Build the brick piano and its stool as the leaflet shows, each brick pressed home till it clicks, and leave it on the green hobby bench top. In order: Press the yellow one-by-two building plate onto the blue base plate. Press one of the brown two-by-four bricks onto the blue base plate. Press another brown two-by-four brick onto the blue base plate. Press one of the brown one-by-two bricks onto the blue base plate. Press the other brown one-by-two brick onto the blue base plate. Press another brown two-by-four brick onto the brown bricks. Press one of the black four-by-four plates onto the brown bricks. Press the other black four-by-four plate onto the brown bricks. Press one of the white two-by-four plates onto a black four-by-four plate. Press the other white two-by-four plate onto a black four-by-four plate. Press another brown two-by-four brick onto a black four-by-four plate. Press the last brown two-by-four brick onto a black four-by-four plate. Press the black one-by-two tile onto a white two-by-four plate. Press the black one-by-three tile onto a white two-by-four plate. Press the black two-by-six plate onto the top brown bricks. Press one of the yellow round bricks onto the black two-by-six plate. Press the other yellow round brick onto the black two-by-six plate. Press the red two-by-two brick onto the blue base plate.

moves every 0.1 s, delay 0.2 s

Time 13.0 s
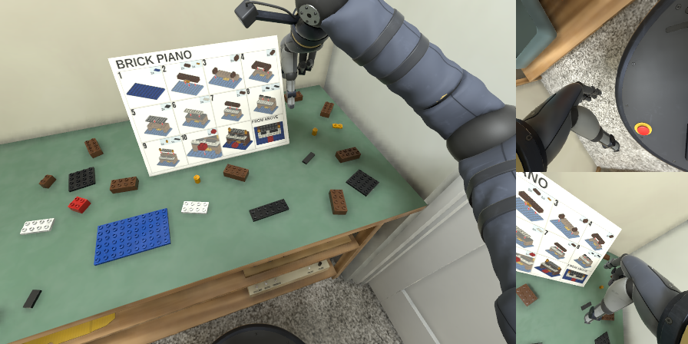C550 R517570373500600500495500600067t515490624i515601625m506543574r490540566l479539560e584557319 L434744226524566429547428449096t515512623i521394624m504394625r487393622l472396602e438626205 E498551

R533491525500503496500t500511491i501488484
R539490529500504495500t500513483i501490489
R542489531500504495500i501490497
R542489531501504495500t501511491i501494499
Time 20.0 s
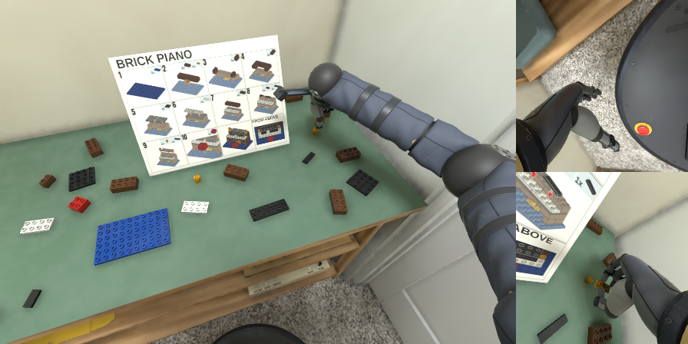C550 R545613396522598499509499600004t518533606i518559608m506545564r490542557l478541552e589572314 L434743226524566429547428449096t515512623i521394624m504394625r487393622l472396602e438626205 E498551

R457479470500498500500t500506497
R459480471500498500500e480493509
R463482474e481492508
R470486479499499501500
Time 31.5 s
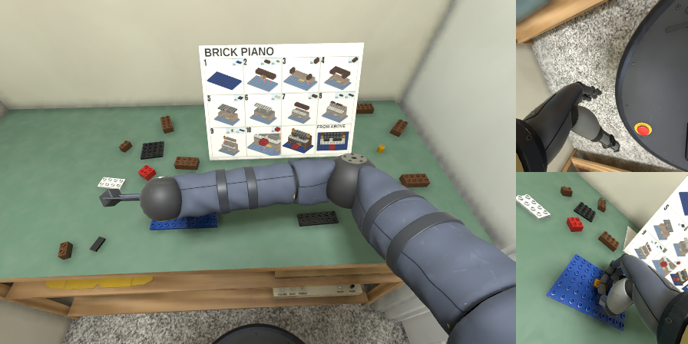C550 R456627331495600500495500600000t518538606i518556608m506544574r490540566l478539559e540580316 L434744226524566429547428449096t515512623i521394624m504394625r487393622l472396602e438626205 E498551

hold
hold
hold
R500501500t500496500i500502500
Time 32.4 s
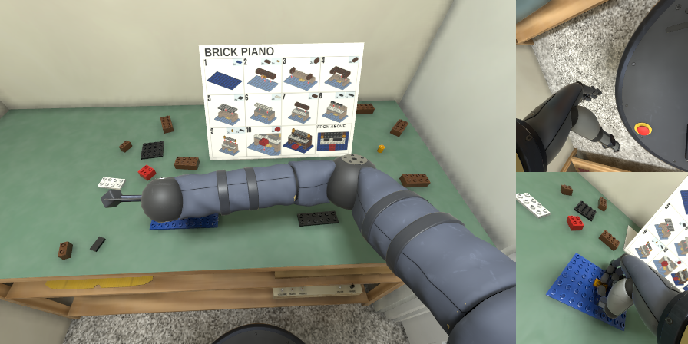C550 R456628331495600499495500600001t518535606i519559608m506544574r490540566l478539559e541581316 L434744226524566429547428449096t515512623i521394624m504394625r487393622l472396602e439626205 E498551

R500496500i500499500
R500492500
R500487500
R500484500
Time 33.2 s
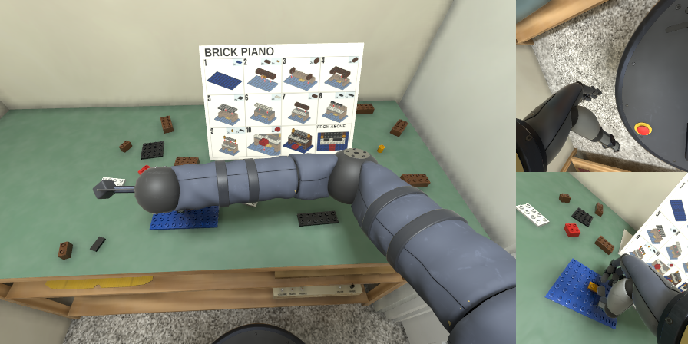C550 R456621331495600500495500600001t518535606i519558608m506544574r490540566l478539559e540578317 L434744225524566429547428449096t515512623i521394624m504394625r487393622l472396602e439626205 E498551

hold
hold
R500494500e500492503
R500487500e500483506
R500476500e499477507
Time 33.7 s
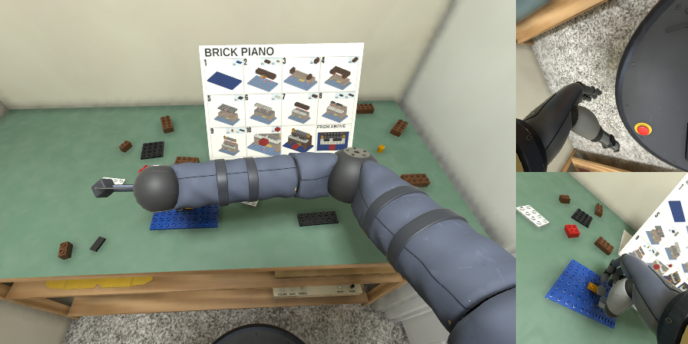C550 R456620331495600499495500600001t518535606i519558608m506544574r490540566l478539559e540578317 L434744226524566429547428449096t515512623i521394624m504394625r487393622l472396602e439626205 E498551

R500466500e498468508
R500458500e500452510
R500456500e499446508
R500461500e500451505
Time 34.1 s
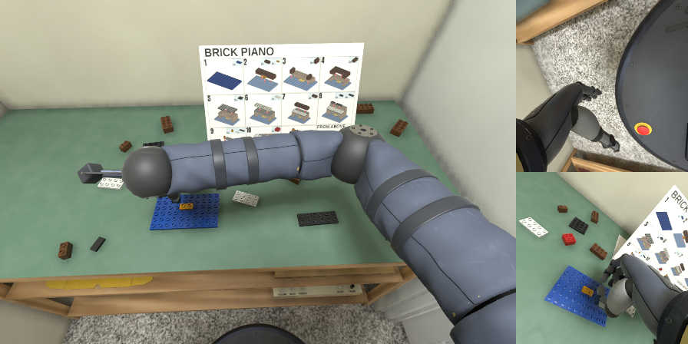C550 R456609331495600500495500600001t518535606i519558608m506544574r490540566l478539559e540568320 L434744225524566429547428449096t515512623i521394624m504394625r487393622l472396602e439626205 E498551

R500470500e500462501
R500480500e502474500
R501487500e500482499
hold
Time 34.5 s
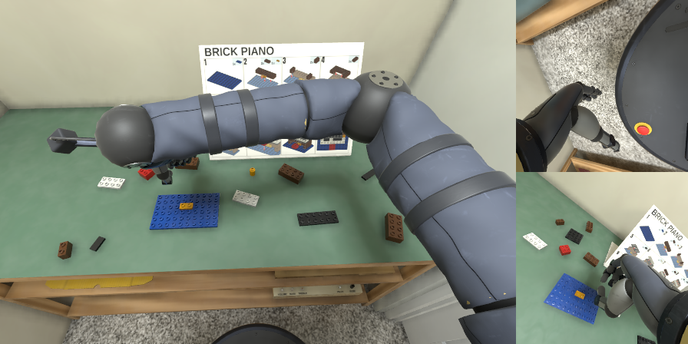C550 R456593331495600500495500600001t518535606i519558608m506544574r490540566l478539559e539548322 L434744225524566429547428449096t515512623i521394624m504394625r487393622l472396602e439626205 E498551

R500498500
hold
hold
hold
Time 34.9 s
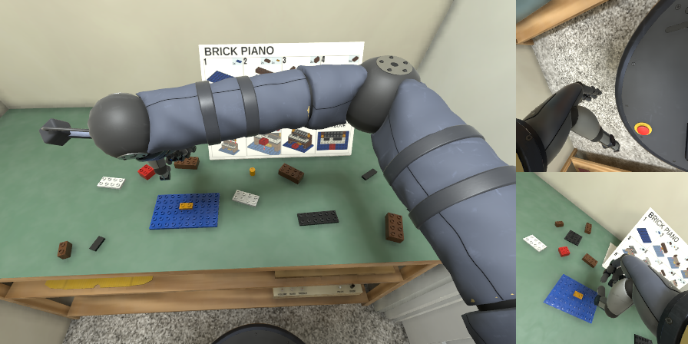C550 R456591331495600499495500600001t518535606i519558608m506544574r490540566l478539559e540542322 L434743225524566429547428449096t515512623i521394624m504394625r487393622l472396602e439626204 E498551

R503499502
R510498506499499500500
R520496512498499501500e524510505
R531495517498499501500e532515505
R541494521e542519505
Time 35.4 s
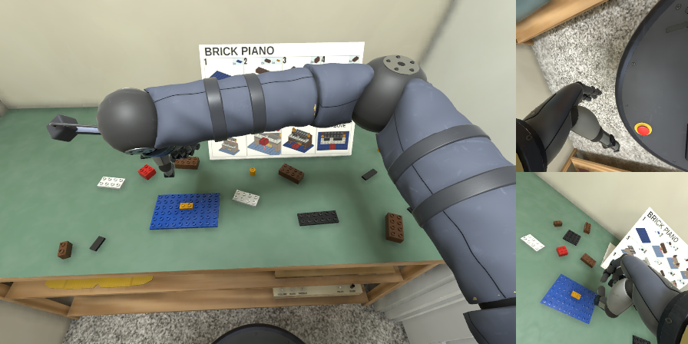C550 R459590333495600499495501600001t518535606i519558608m506544574r490540566l478539559e542543322 L434743226524566429547428449096t515512623i521394624m504394625r487393622l472396602e439626205 E498551

R550494523499499500500e549521501
R556494524499499499500e553521497
R560496523500500498500e553521493
R560497519502501497500e552520489
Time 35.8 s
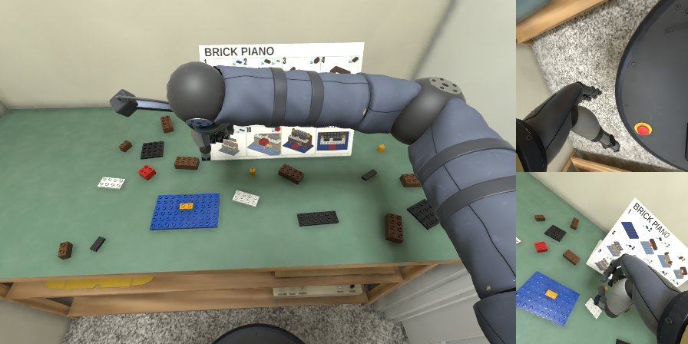C550 R477588342494600497493503600001t518535606i519558608m506544574r490540566l478539559e559551324 L434744225524566429547428449096t515512623i521394624m504394625r487393622l472396602e439626205 E498551

R556498515502501497500e545517487 Le500501498
R548498510502501497500e537512487
R536499506501501497500e528510489
R521498504501500498500
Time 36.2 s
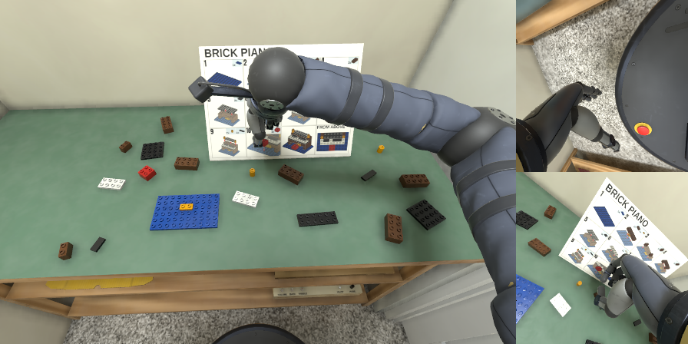C550 R502587350497600499494501600001t518535606i519558608m506544574r490540566l478539559e581559320 L434744226524566429547428449096t515512623i521394624m504394625r487393622l472396602e438626205 E498551

R508500502
hold
hold
hold
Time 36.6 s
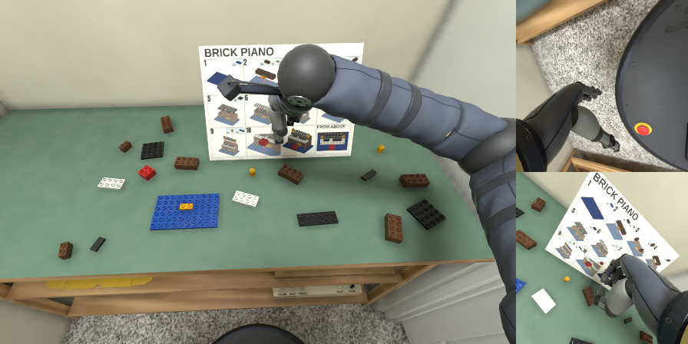C550 R510587352500600500494500600001t518535606i519558608m506544574r490540566l478539559e589562317 L434744226524566429547428449096t515512623i521394624m504394625r487393622l472396602e438626205 E498551

hold
Rt500498504i499504506
Rt500486514i497517515
Rt501468518i497535516
Rt499463512i498539508
Rt498471503i500525501
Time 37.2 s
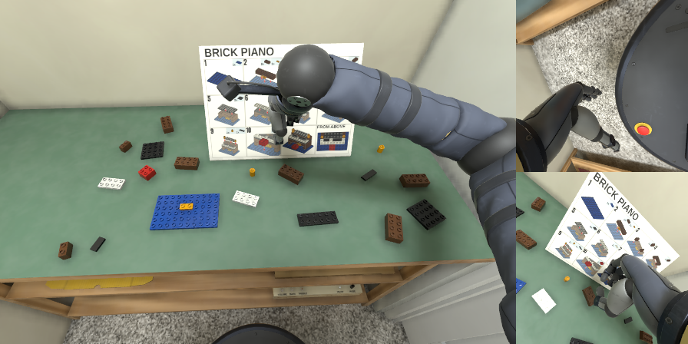C550 R510587352500600500494500600009t518531612i517565616m506544574r490540566l478539559e589562317 L434744226524566429547428449096t515512623i521394624m504394625r487393622l472396602e438626205 E498551

Rt497483498i500512498
hold
Rt499496499
hold
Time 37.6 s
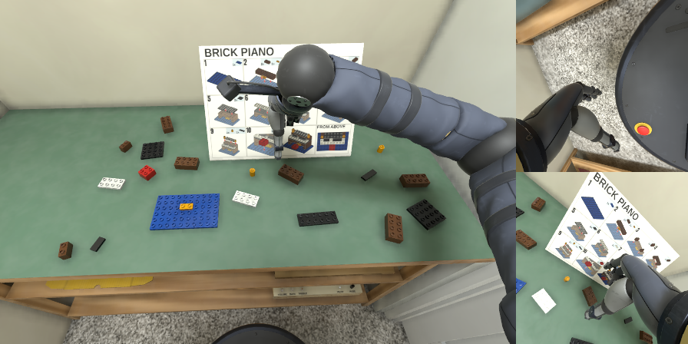C550 R510587352500600500494500600067t516492624i515604624m506544574r490540566l478539559e589562317 L434744226524566429547428449096t515512623i521394624m504394625r487393622l472396602e438626205 E498551

hold
hold
R505497500t500503501i500497501
R512494500t500511501i500489501
R522488500t500511501
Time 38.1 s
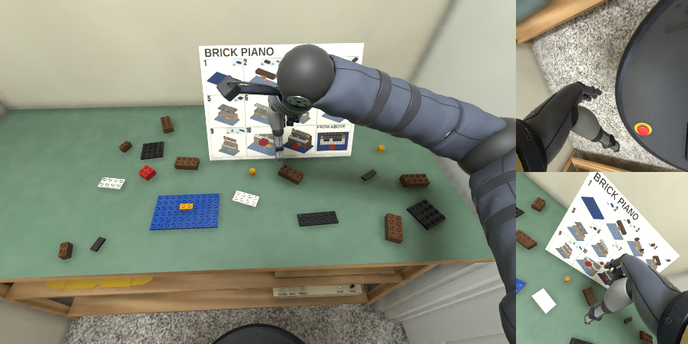C550 R510586352500600500494500600071t515488623i515605624m506544574r490540566l478539559e589561317 L434744225524566429547428449096t515512623i521394624m504394625r487393622l472396602e439626205 E498551

R531483501t500503501i500497501
R538478502t500507501i500493501m500500498r500500498l501500499
R540475502t500503500i500497500m500500501r499500500l501500500
R531472501t500507500i500493500m500500499r500500499l500500499
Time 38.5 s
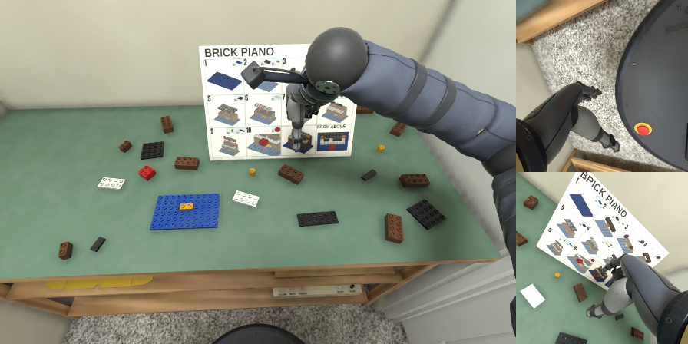C550 R521581352500600500494500600058t515496625i515596626m506544574r490540566l478539559e596560314 L434744225524566429547428449096t515512623i521394624m504394625r487393622l472396602e439626205 E498551

R517471500t500509500i500492500m500500497r500500497l500500497
R496471500t500510500i500490500e494479506
R477471500t500495499i500507499m500500502r500500502l500500502e481468513
R465473499r500500502l500500502e474460515
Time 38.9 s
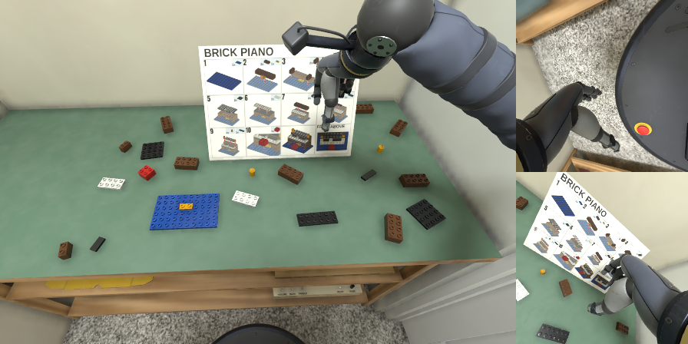C550 R532569353499600500494500600042t515507625i515584627m506544571r490540563l479539557e605555309 L434744226524566429547428449096t515512623i521394624m504394625r487393622l472396602e438626205 E498551

R461476498i500509499r500500502e471459513
R466481498r500500501l500500501e473468510
R473485499e478478507
R482490500
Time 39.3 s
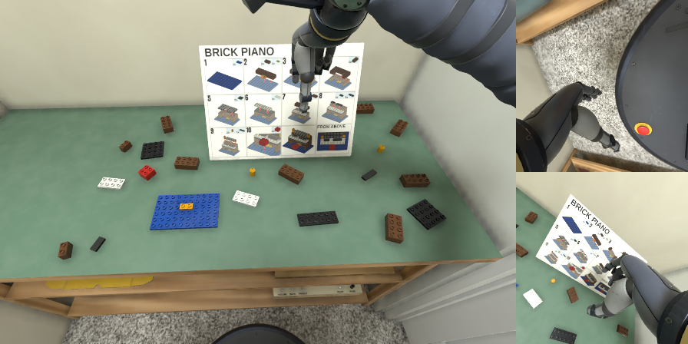C550 R517558352500600500494500600053t515501624i515593626m506544574r490540565l478539559e596539314 L434744226524566429547428449096t515512623i521394624m504394625r487393622l472396602e439626205 E498551

R490494500
R495497499
hold
R500500500
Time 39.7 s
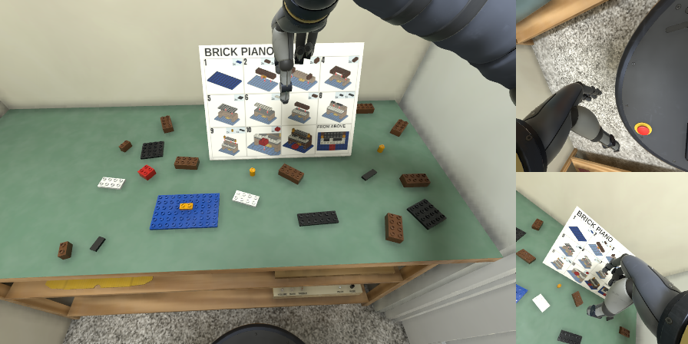C550 R510554352500600500494500600053t515500624i515593625m506544574r490540566l478539560e588533316 L434744225524566429547428449096t515512623i521394624m504394625r487393622l472396602e439626205 E498551

hold
hold
B500500503
B500500510
B500500518
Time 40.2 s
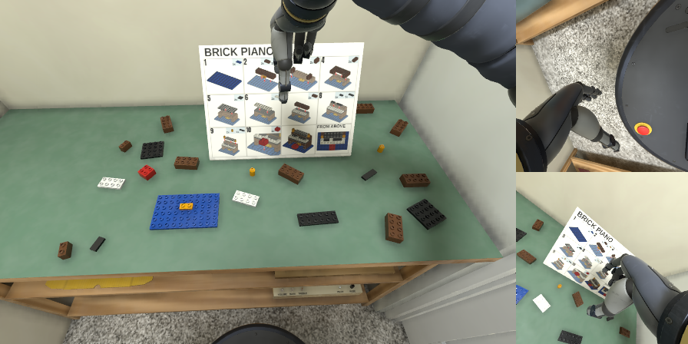C550 R510554352500600500494500600053t515500624i515593625m506544574r490540566l478539560e587533316 L434744225524566429547428449096t515512623i521394624m504394625r487393622l472396602e438626205 E498551

B500500525
R499500500 B500500531
B500500537
B500500544
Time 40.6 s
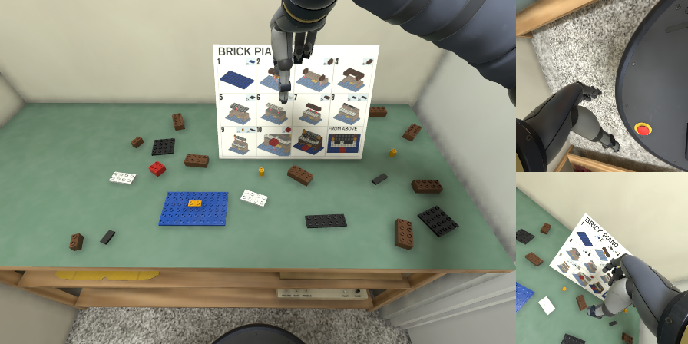C550 R510554352500600500494500600053t515500624i515593625m506544574r490540566l478539560e589533315 L434744226524566429547428449096t515512623i521394624m504394625r487393622l472396602e438626206 E498551

B500500550
R499500500 L500500499 B500500555
B500500560
B500500566
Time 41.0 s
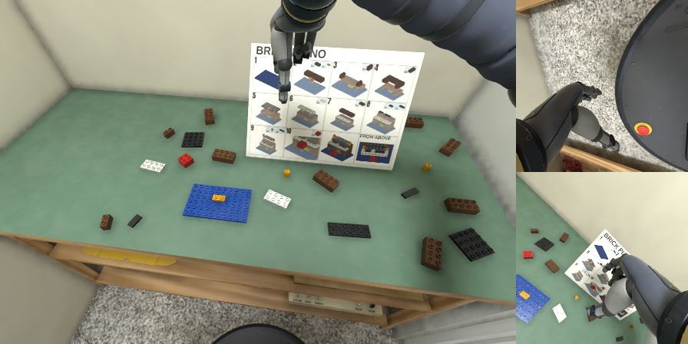C550 R510554352500600500494500600053t515500624i515593625m506544574r490540566l478539560e587533316 L434744225524566429547428449096t515512623i521394624m504394625r487393622l472396602e438626205 E498551

B500500570
R499500500 B500500574
B500500577
B500500580
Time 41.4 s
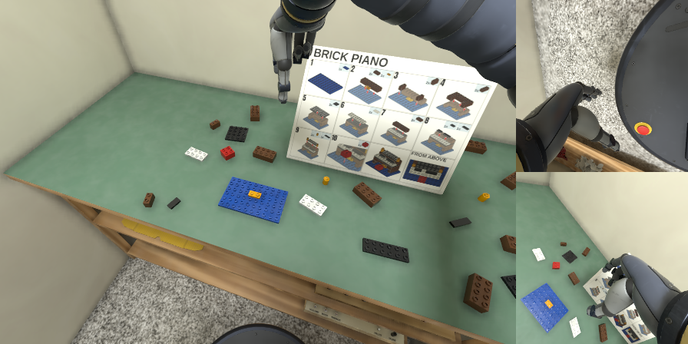C550 R510554352500600500494500600053t515500624i515593625m506544574r490540566l478539560e587533317 L434744225524566429547428449096t515512623i521394624m504394625r487393622l472396602e438626205 E498551

B500500582
B500500584
B500500585
B500500586
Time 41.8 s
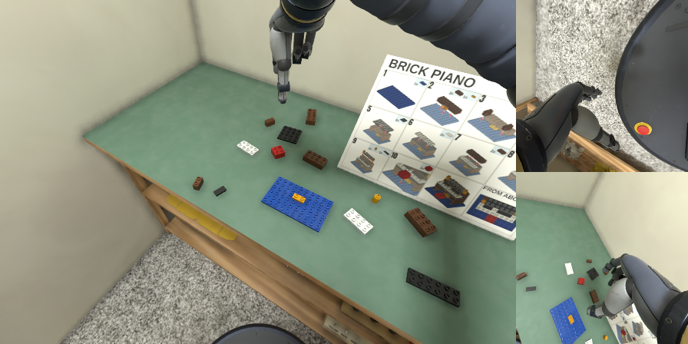C550 R510554352500600500494500600053t515500624i515593625m506544574r490540566l478539560e590533314 L434744225524566429547428449096t515512623i521394624m504394625r487393622l472396602e438626207 E498551

B500500586
B500500585
B500500583
B500500582
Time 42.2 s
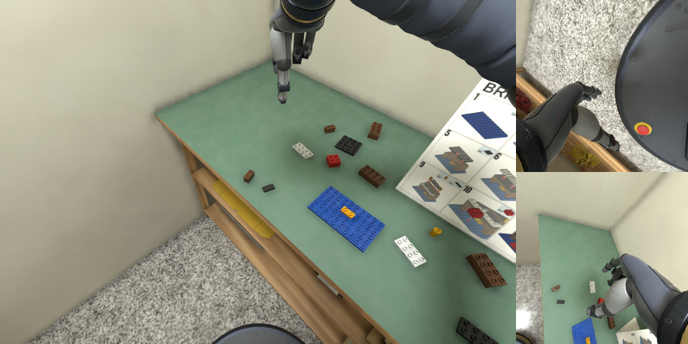C550 R510554352500600500494500600053t515500624i515593625m506544574r490540566l478539560e590533314 L434744225524566429547428449096t515512623i521394624m504394625r487393622l472396602e438626207 E498551

B500500580
B500500577
B500500572
B500500568
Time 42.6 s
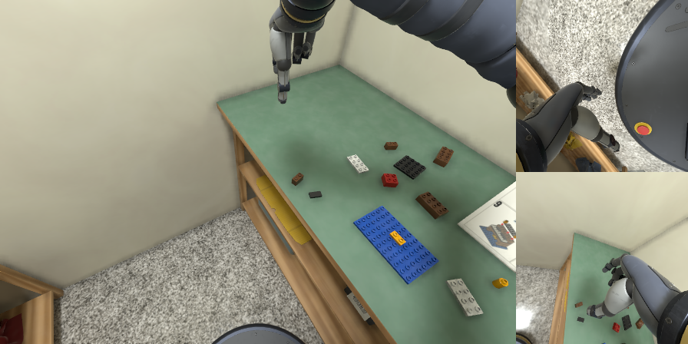C550 R510554352500600500494500600053t515500624i515593625m506544574r490540566l478539560e587533317 L434744225524566429547428449096t515512623i521394624m504394625r487393622l472396602e438626205 E498551

B500500564
B500500560
B500500554
B500500548
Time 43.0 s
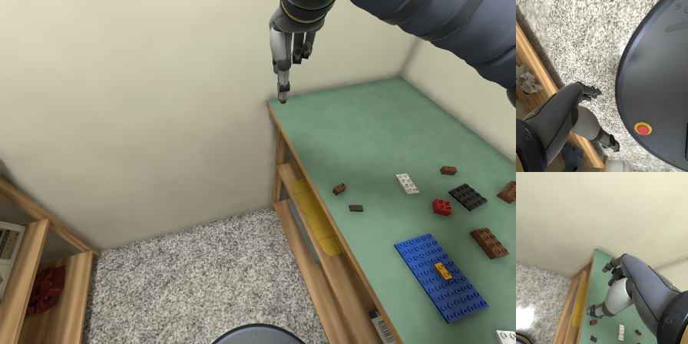C550 R510554352500600500494500600053t515500624i515593625m506544574r490540566l478539560e589533315 L434744225524566429547428449096t515512623i521394624m504394625r487393622l472396602e438626206 E498551

B500500542
R501500499 B500500535
B500500528
R501499500 B500500522
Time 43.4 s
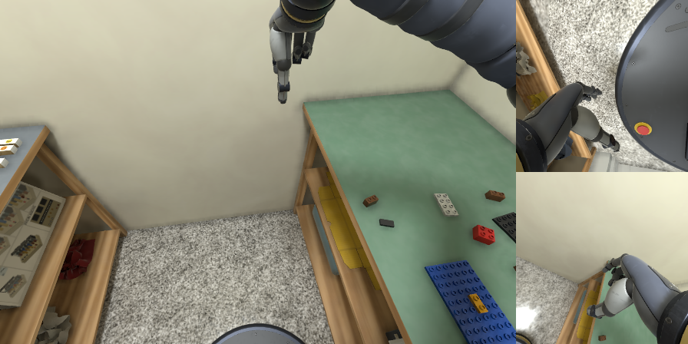C550 R510554352500600500494500600053t515500624i515593625m506544574r490540566l478539560e588533315 L434744225524566429547428449096t515512623i521394624m504394625r487393622l472396602e438626206 E498551

L500500501 B500500515
R502500500 B500500508
B496500502
B483500500
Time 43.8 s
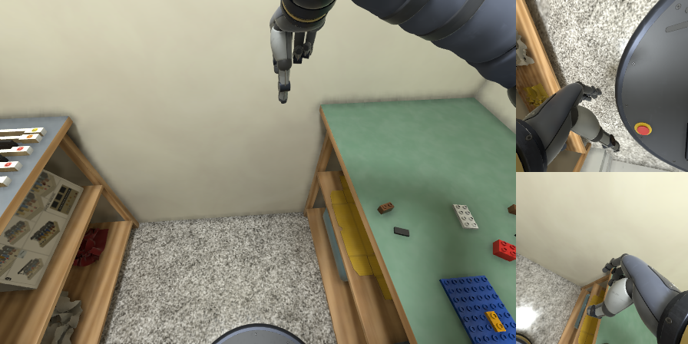C550 R510554352500600500494500600053t515500624i515593625m506544574r490540566l478539560e588533316 L434744226524566429547428449096t515512623i521394624m504394625r487393622l472396602e439626205 E498551

R500499498 B469500499
B461500500
B465500500
B478500500
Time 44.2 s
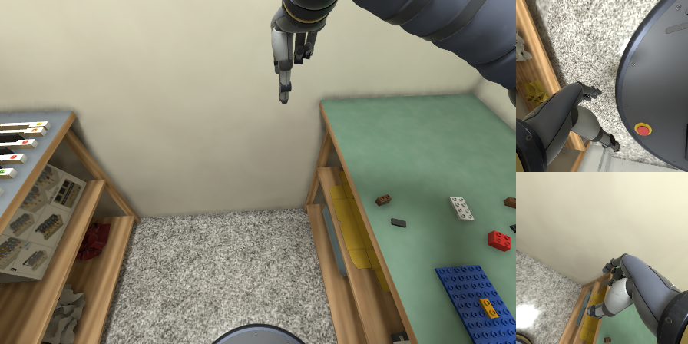C550 R510554351500600500494500600053t515500624i515593625m506544574r490540566l478539560e587533318 L434744225524566429547428449096t515512623i521394624m504394625r487393622l472396602e438626206 E498551

B492500497
B500500491
B501500482
B500500472
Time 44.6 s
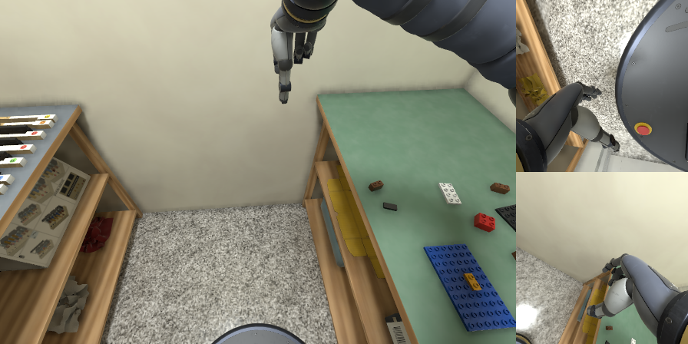C550 R510553352500600500494500600053t515500624i515593625m506544574r490540566l478539560e588533317 L434744226524566429547428449096t515512623i521394624m504394625r487393622l472396602e438626206 E498551

B500500463
R501499499 B500500454
R501501502 L500500501 B500500446
B500500439
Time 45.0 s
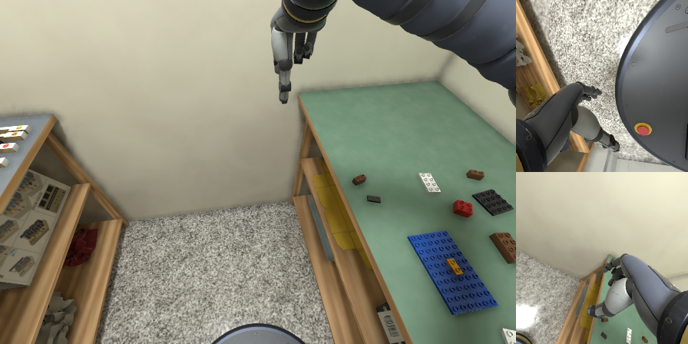C550 R510553352500600500494500600053t515500624i515593625m506544574r490540566l478539560e586533318 L434744226524566429547428449096t515512623i521394624m504394625r487393622l472396602e439626204 E498551

B500500434
R501499499 B500500429
B500500424
R501500500 B500500420
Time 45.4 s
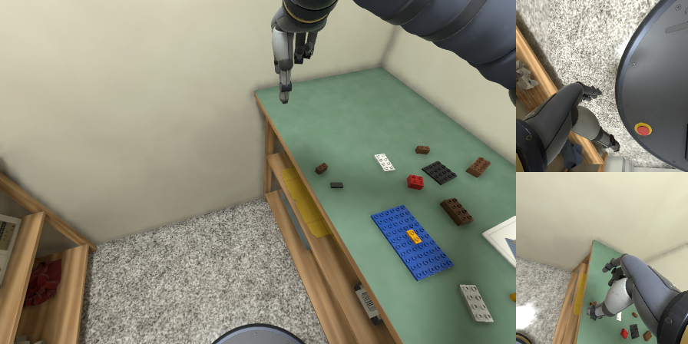C550 R510554352500600500494500600053t515500624i515593625m506544574r490540566l478539560e585533319 L434744226524566429547428449096t515512623i521394624m504394625r487393622l472396602e439626203 E498551

B500500418
B500500418
B500500418
B500500420
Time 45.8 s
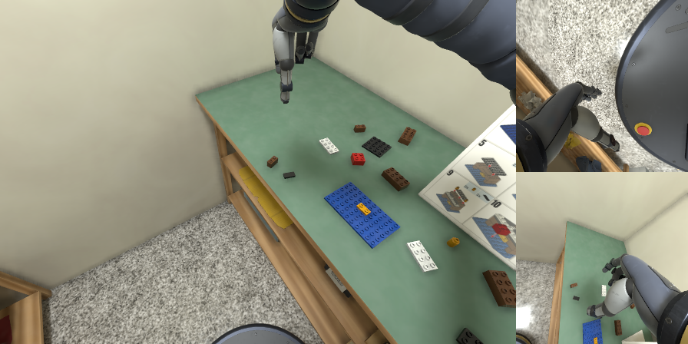C550 R511554352500600500494500600053t515500624i515593625m506544574r490540566l478539560e585533319 L434744226524566429547428449096t515512623i521394624m504394625r487393622l472396602e439626203 E498551

B500500422
B500500426
B500500430
B500500436
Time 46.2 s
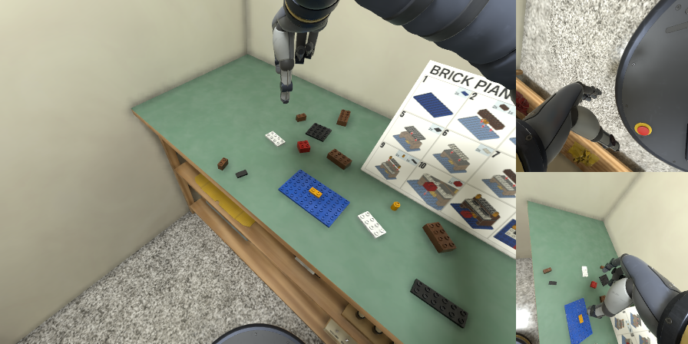C550 R511554352500600500494500600053t515500624i515593625m506544574r490540566l478539560e585533319 L434744226524566429547428449096t515512623i521394624m504394625r487393622l472396602e439626203 E498551

B500500443
R499500500 B500500451
B500500459
B500500467
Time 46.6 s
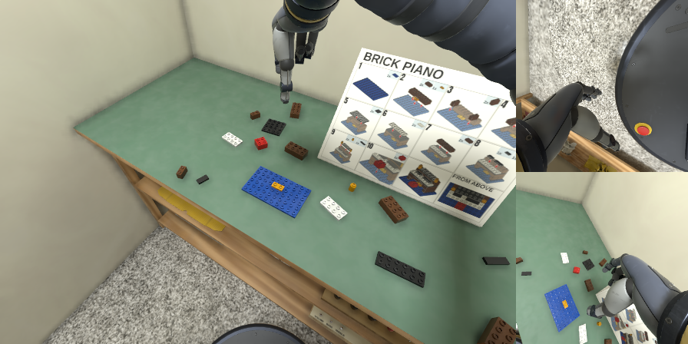C550 R511554352500600500494500600053t515500624i515593625m506544574r490540566l478539560e588533316 L434744226524566429547428449096t515512623i521394624m504394625r487393622l472396602e438626205 E498551

R499500500 B500500477
B500500486
R498500500 L500500499
hold
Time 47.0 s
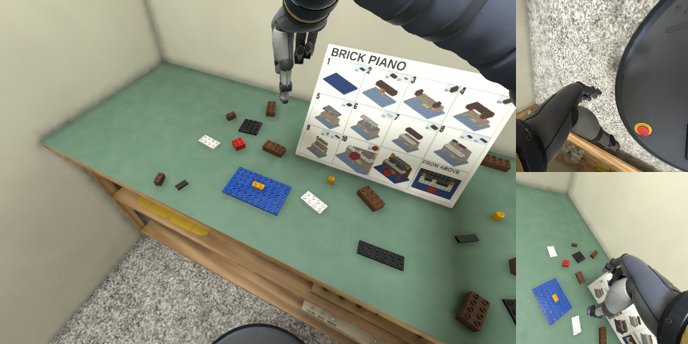C550 R510554352500600500494500600053t515500624i515593625m506544574r490540566l478539560e587533317 L434744226524566429547428449096t515512623i521394624m504394625r487393622l472396602e438626205 E498551

hold
hold
hold
R505499500500499500500
R510498501500498499500
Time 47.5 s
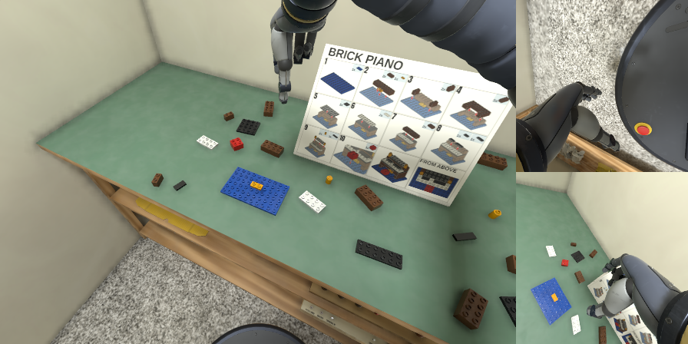C550 R510554352500600500494500600053t515500624i515593625m506544574r490540566l478539560e587533316 L434744225524566429547428449096t515512623i521394624m504394625r487393622l472396602e439626205 E498551

R520497502500497498500
R529496503500496497500
R539494504500494495500
R546492505501493495500
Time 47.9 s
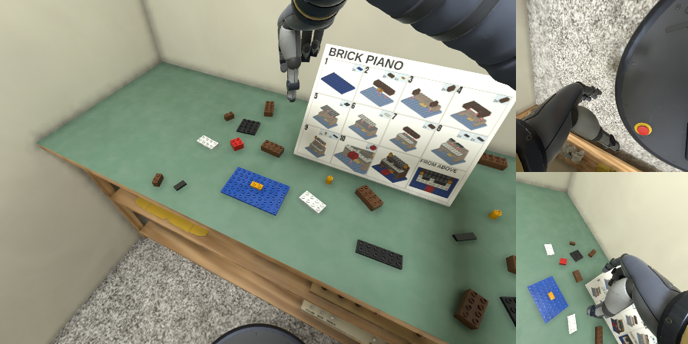C550 R515553352501600500492500600053t515500624i515593625m506544574r490540566l478539560e591533315 L434744225524566429547428449096t515512623i521394624m504394625r487393622l472396602e439626205 E498551

R549492506501492495500
R550493505501492494500e533502476
R551492505501492494500
R550491505501493494500
